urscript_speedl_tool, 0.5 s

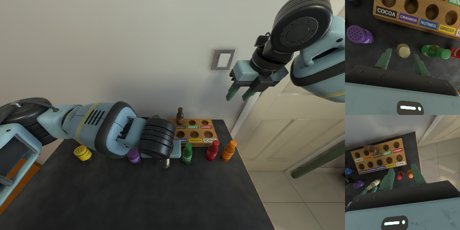R 217 211 326, 0 94 34, 100 0 0, 45. L -33 397 219, 0 94 34, 100 0 0, 57. Base. Head 0 42. Camera 1353, 0 67 74, 100 0 0

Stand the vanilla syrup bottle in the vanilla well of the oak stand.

speedl(in_tool([0.000, 0.000, 0.000, 0.00, 0.00, 0.00]), a=5) # right
rq_move(150) # right
speedl(in_tool([0.000, 0.005, 0.069, 0.00, 0.00, 0.02]), a=5) # left
rq_move(123) # left
set_base([0.000, 0.000, 0.000])
set_head([0.00, 0.00])
